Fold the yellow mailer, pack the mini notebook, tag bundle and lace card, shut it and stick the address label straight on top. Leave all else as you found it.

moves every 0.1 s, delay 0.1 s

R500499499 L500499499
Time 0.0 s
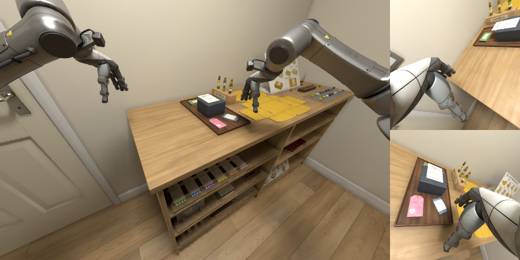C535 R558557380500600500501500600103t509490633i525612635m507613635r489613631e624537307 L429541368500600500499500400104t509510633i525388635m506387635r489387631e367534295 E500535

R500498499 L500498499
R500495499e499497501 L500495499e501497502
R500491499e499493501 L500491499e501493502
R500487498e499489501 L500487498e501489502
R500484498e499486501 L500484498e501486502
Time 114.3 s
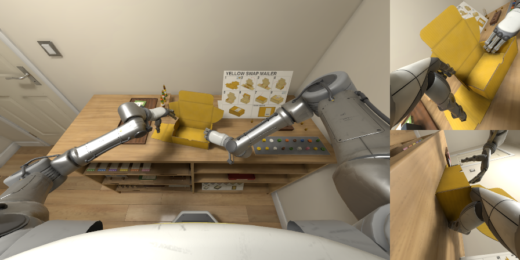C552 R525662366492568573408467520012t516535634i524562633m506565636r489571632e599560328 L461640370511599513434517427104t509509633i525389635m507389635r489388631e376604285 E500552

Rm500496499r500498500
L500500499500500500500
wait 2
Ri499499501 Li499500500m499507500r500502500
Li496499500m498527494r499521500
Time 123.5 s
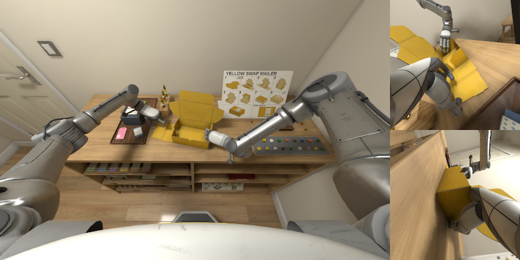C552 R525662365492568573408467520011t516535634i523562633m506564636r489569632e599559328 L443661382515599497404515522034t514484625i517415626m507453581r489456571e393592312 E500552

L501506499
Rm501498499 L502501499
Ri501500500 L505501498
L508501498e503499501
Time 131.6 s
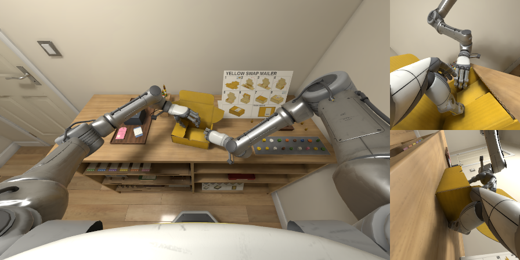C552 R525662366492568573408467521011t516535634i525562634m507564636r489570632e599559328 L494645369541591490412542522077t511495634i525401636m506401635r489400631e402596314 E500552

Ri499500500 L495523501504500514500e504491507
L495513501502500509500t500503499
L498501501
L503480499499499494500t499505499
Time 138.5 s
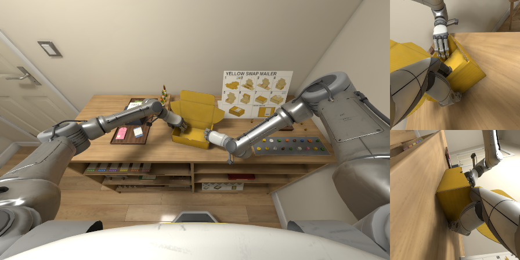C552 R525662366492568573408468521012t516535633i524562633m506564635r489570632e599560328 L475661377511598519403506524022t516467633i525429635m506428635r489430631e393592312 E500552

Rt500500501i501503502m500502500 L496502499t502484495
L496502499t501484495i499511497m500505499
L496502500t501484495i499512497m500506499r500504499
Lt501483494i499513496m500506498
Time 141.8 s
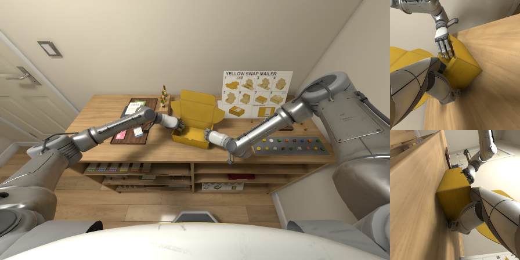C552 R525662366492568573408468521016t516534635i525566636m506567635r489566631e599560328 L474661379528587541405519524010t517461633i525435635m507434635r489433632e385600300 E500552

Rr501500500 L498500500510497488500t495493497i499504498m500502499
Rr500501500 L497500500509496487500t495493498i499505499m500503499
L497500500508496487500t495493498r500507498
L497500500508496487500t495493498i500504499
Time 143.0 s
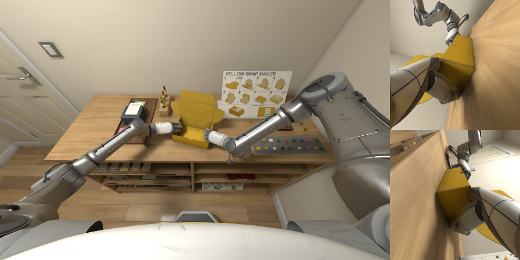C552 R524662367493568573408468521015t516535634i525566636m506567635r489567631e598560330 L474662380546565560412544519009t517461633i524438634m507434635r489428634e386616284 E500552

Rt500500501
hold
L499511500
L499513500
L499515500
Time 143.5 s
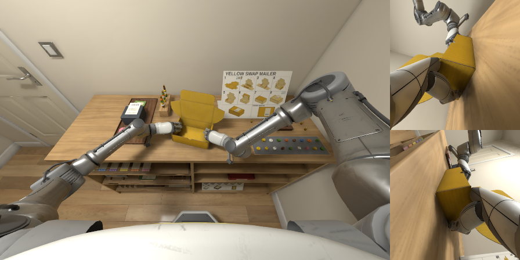C552 R524662367493568573408468521016t516534635i525566636m506567635r489567631e598560330 L473662380546565560412544519009t517461633i524438634m507434635r489428634e386616285 E500552

L499516499
hold
hold
R500509500t501505500i500495500m500497500r500497500 L499512499
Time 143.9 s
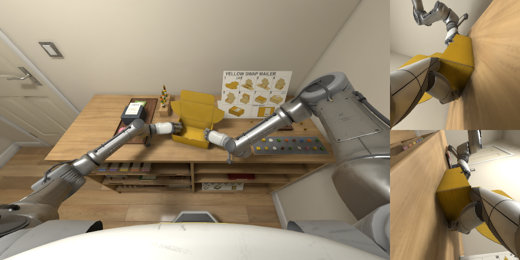C552 R524662367493568573408468521016t516534635i525566636m506567635r489567631e598560330 L473662380546565561412544519009t517461633i524438634m507434635r489428633e386616285 E500552

R500508500t501506500i500494500m500495500r500496500 L499510499
R500507500t500502499i500498499m500495500r500501500 L499507499
R500506500m500495500r500501500 L499505500
R501506504i500502500m500497500 L500505504
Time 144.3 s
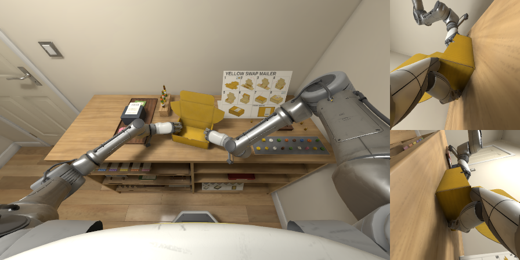C552 R525662366493568573408468521010t516536635i525562635m506562636r489567631e598560329 L474662379546565560412544519009t517461633i524438634m507434635r489428633e386616284 E500552

R502506508t501508499i500496500m500499499 L501505508
R504507514t501512497i499493498m500499498r500499500 L503506514
R505507517t501514496i499492497m500496497r500498499 L505506517
R506507516t501514496i499495498m500496498 L506506515
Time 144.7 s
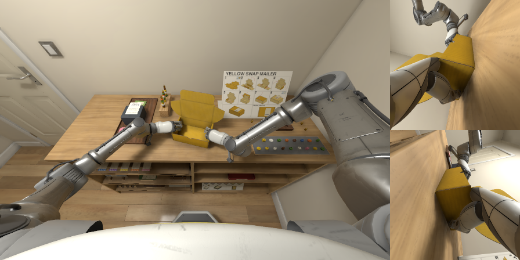C552 R526661369494567574407468521007t516537635i525560635m506563636r489568631e599559330 L474662382546564561413544520009t517462634i524439634m507434635r489428633e389617286 E500552

R505507513t501513496 L505506512
Rt501513496 L504506507
R502507503t501513496r500499500
hold
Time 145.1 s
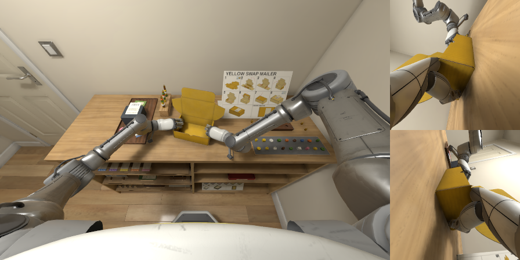C552 R527661373494567574407469521006t516538634i525559634m507563635r489567631e598559329 L475662387547564561413544520009t517462634i524439634m507435635r489429633e392617289 E500552

hold
R501503501502500499500t501506498i500498499m500498499 L502506502506501502500t500496499m500501500r500503499
R500500499501500500500t500499500i500499500m500499500r500500499 L502506502507502506500t500499500m500499500r500499500
R500499499501499500500i500501500m500501500r500501500 L502507503507503508500t500501500i500499500e499495506
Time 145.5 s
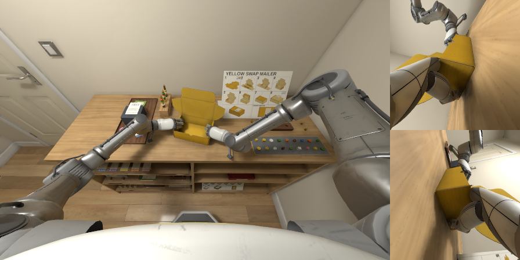C552 R527661373495568573407469522007t516538634i525560635m507563636r489568631e598558329 L475662387545565561411541521009t517462634i524439634m507434635r489428633e392617289 E500552

R500499499 L502507502507502509500
R500498500t500499500i500501500m500501500r500501500
R500497500i500501500m500501500r500502500
R500493500t499496500i500505500m500505500r500505500
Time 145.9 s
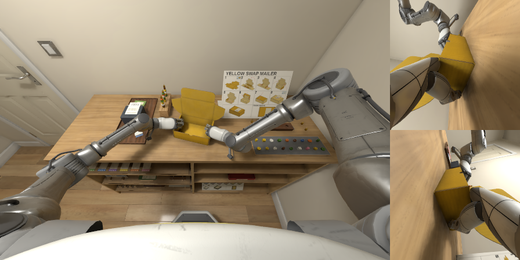C552 R526660373494567574407469521011t516536635i525561635m507564636r489569631e599557329 L475661387541567562409532525012t516463634i524437634m507433636r489427633e389612292 E500552

R500489499499499500500t499493499i500510500m500508499r500508500
R501481500494496502500t499491500i500512501m500510500r500510500
R502475502488491503500t499492500i500511501m500508500r500508500
R502472502485488504500r500504500 L502508500503500501500
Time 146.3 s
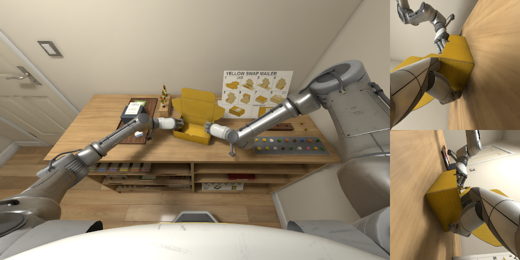C552 R526653372488573568407469517031t515527634i525574636m507575636r489580631e602548328 L475661387541566563409532525012t516463634i524437634m507433635r489427633e389612292 E500552

R502472501484488504500t500503500i500498500m500497500r500495500
R504474501484488504500r500493500 Lm500501499
R505477501485488504500r500493500
R506484501488491503500r500496500
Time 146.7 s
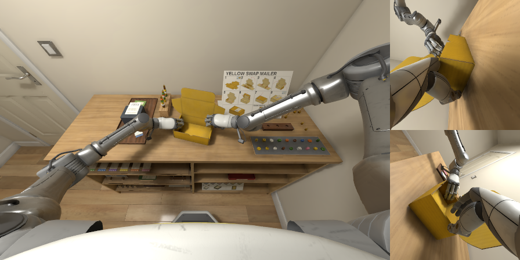C552 R527642372474584547406466508026t515529634i525572636m507572636r489574631e613540321 L475661387541567562409532526012t516463634i524437634m507433635r489428633e389612292 E500552

R503490501491493502500
R501494500493495502500 Lm500501500
R500495501494496502500
R505493502494496501500e528575463
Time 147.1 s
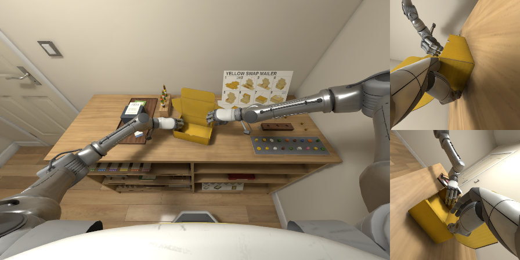C552 R527639372469588535406465504026t515530634i525572636m507572636r489572631e622548315 L475661387541567562409532526012t516463634i524437634m507433635r489428633e389612292 E500552

R512490502490494502500e515561472
R509485501487491504500 Li500501499
R502481501487492505500 Li500501500
R499481500488496504500 Lm500501500
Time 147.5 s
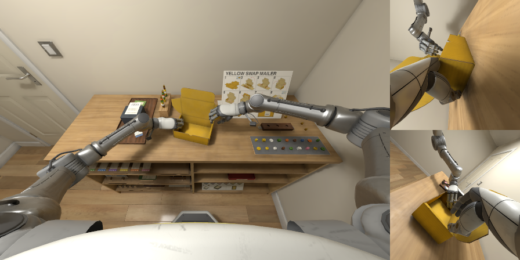C552 R531634372463591516407462501026t515530634i525572636m507572636r489572631e628572304 L475661387541567562409532526011t516463634i524437634m507433635r489428633e389612292 E500552

R498481499492506502500
R497481498495515500500
R496482497497517499500 L502508500
R495484497498517499500 Lm499501499
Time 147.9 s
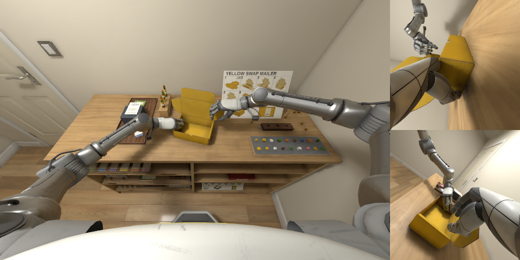C552 R530627371464592512409462516026t515530634i525572636m507572636r489572631e630566305 L475661387541567562409532526011t516463634i524438635m507434635r489428633e389612292 E500552

R494486496498514500500e504473500
R494487496499511501500e508513489
R496491497499510501500e509535484 Lm500501500
R498491498499511501500e506533486 Li500500499
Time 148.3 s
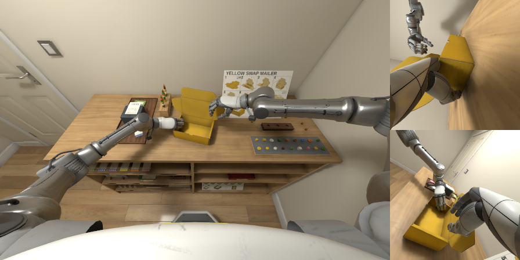C552 R528621370467593517414463535026t515530634i525572636m507572636r489572631e633560302 L475661387541567562409532526011t516463634i524438635m506433635r489428633e389612292 E500552

R496489498499513500500e503536487
R494485498498516499500
R494483498498519499500
R494482498498520500500 Li500500501m501501500
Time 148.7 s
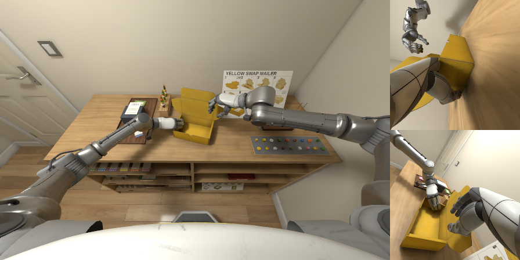C552 R527616369472594521422465552026t515530634i525572636m507572636r489572631e634571298 L475661387541567562409532526011t516463634i524437634m507434635r489428633e389612292 E500552

R493482499498520500500
R493482500498520499500
R492483502498520499500
R491485504497520499500
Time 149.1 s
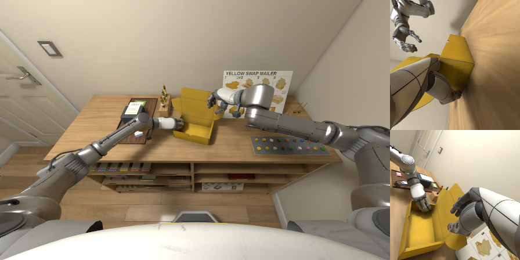C552 R524607369480595525443467576026t515530634i525572636m507572636r489572631e627584300 L475661387541567562409532526011t516463634i524437635m508434636r489428633e389612292 E500552

R491487506497519499500
R490487508498519499500 Lm499501499
R490487510497519498500
R490487511497519498500
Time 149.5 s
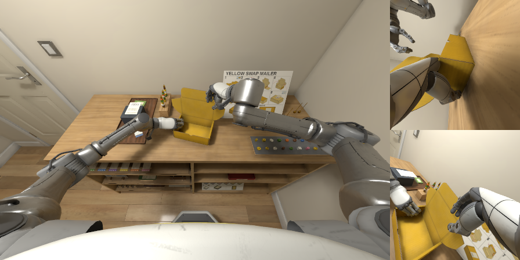C552 R520602373487596526467471590026t515530634i525572636m507572636r489572631e616587309 L475661387541567562409532526012t516463634i524437635m507434635r489428633e389612292 E500552

R490487511497520498500
R490488510497520498500
R489488510497519498500
R490488511497519498500
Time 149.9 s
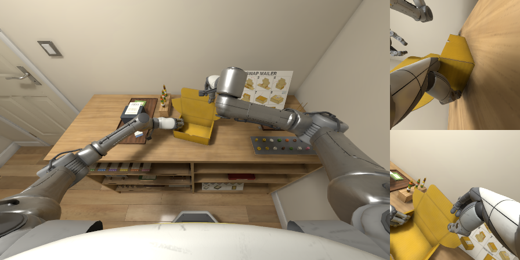C552 R517596377496597524494475597026t515530634i525572636m507572636r489572631e601585320 L475661387541567562409532526012t516463634i524437635m507433635r489428633e389611292 E500552

R490488511497519498500e463489521
R491489511497519498500e463488519
R494492517498517499500e469489515
R499496527499513499500
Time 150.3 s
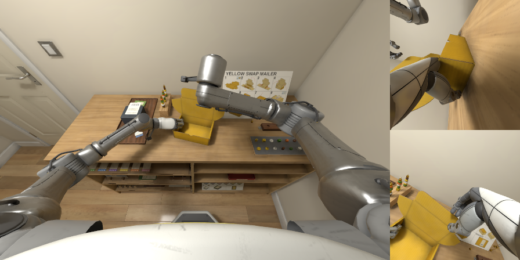C552 R514592381503598521517479596026t515530634i525572636m507572636r489572631e590583326 L475661387541567562409532526012t516463634i524437635m507433635r489428633e389612292 E500552

R503512527499508499500 Lm501501500
R504534519 Li500501499
R503545509
R502543502e505518491
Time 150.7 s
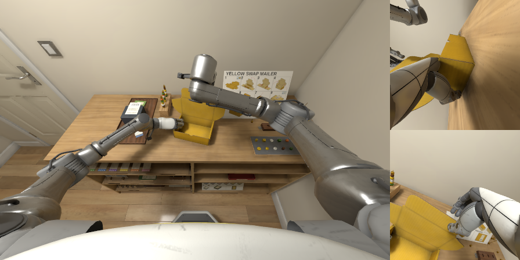C552 R515600390506598519527480594026t515530634i525572636m507572636r489572631e584583328 L475661387541567562409532525012t516463634i524437634m508433635r489428633e389612292 E500552

R501529499
Lm499501499
R501503500
hold
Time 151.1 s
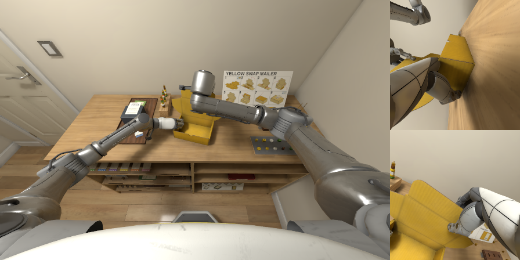C552 R515610391506598519527480594026t515530634i525572636m507572636r489572631e585588325 L475661387541567562409532526012t516463634i524437634m507433635r489428633e389612292 E500552

Li499501500
hold
hold
R502500500 Lm500501500
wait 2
Ri500499500m500499500
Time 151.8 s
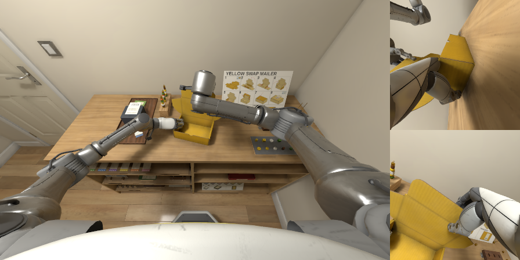C552 R515610391506598519527480594026t515530634i525572636m507572636r489572631e586588325 L475661387541567562409532526012t516463634i523437634m507433635r489428633e389612292 E500552

Rt501504500i500496500m500496500r500496500 Li501501500
Rt501505500i500495500m500494500r500495500
Rt501505500i500494500m500494500r500495500 Lm500502500
Rt501505500i500494500m500494500r500495500
Rt501505500i500494500m500494500r500495500
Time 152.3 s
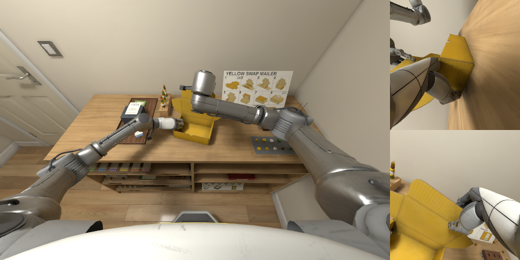C552 R515610391506598519527480594013t516535634i525565636m507564636r489566631e586588325 L475661387541567562409532526011t516463634i524437635m507434636r489428633e389612292 E500552

Rt501505500i500494500m500494500r500495500
Rt501505500i500494500m500494500r500495500 Lm500501499
Rt501505500i500494500m500494500r500495500 Li499501499
Rt501505500r500495500
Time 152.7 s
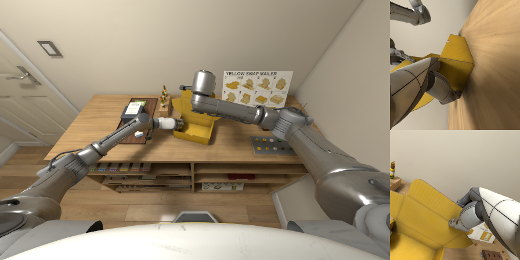C552 R515610391506598519527480594001t517541635i525558636m507558636r489560632e586588325 L475661387541567562409532526011t516463634i524438634m507434635r489428633e389612292 E500552

Rt500504499i499497499m499499499r500493500
Rt501508497i499496498m499498498r500494500
Rt501511495i499495497r500497499
Rt501511496i499496498r500496498
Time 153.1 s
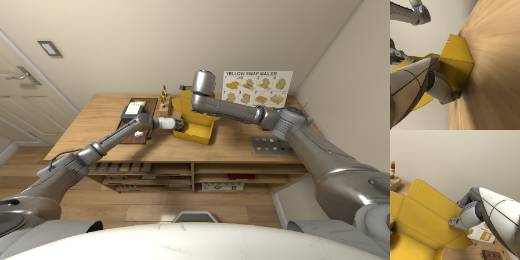C552 R515610391506598519526480594000t517541635i525556635m506557635r488556633e586588325 L475661387541567562409532526011t516463634i523437634m507434635r489428633e389612292 E500552

Rt501513496i499495498m500496498
Rt501512497m500496499r500497499
Rt501512497
R501501499505500499500t501512497 Li501501500
R500502497512500497500t501512496r500496498
R500502496517500496500t501512496
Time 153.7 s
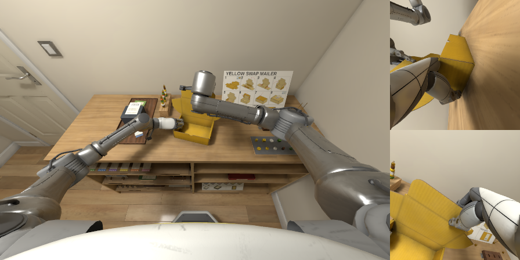C552 R515610391506597522526477594000t517541635i525556635m506556636r488557633e586589324 L475661387541567562409532526011t516463634i524437634m507434635r489428633e389612292 E500552

R500503498519500495500t501512496
R501504499519501495500t501512496
R501505500519501495500t501512496e501505497 Li499500500
R501506501519500495500t501512496
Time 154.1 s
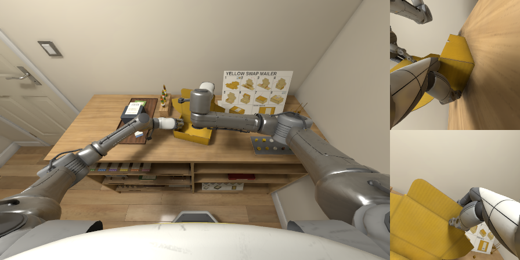C552 R515610391514586549524449583000t517541635i525556635m506556636r488557632e587592322 L475661387541567562409532526011t516463634i524437634m507434635r489428633e389612292 E500552

R502506502519500495500t501512496
R502507502519500495500t501512496 Li500501500
R502508502519500494500t500512496
R502509503519500494500t500512496e496505499
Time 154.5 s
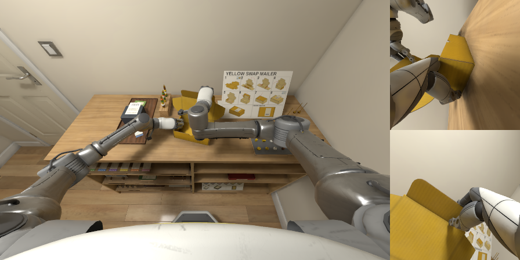C552 R515611392519569570519428566000t517541635i525556635m506556636r488557632e587595321 L475661387541567562409532525012t516463634i524437634m507433635r489428633e389612292 E500552

R503510505519500495500t500512496r501495498e494504500
R503510506519500495500t500511496e493505499
R503510506518500495500t500511497e491507498
R503511507519500495500t500511497e489508499
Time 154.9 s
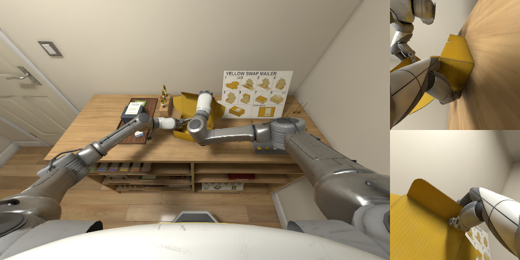C552 R516613394524546585512411544000t517541634i525557635m506557636r489557633e584597321 L475661387541567562409532526011t516463634i524437635m507433635r489428633e389612292 E500552

R503512507519500495500t500510497e487512497
R502509504513500497500t500505498i499497499m500498499r500497499e491512495
R501504499503500499500t500499500i500499500m500499500r500499500 Li500501499
R499499492494500502500i500500499m500500499r500500499
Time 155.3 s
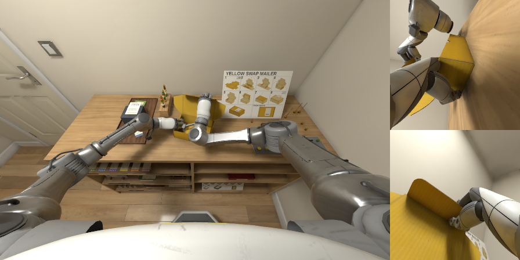C552 R516614396526526593507403525000t517542634i525558636m507558637r489558633e581600320 L475661387541567562409532526011t516463634i524437634m507433635r489428633e389612292 E500552

R497494487487500504500t500499500i500500499m500500499r500500499
R496489484483500505500t500498500i500500499m500500499r500500499
R496483482481500505500t500498500i500501500m500501500r500501500
R495479478481500505500t499495499i500506500m500506500r500506500e503507494
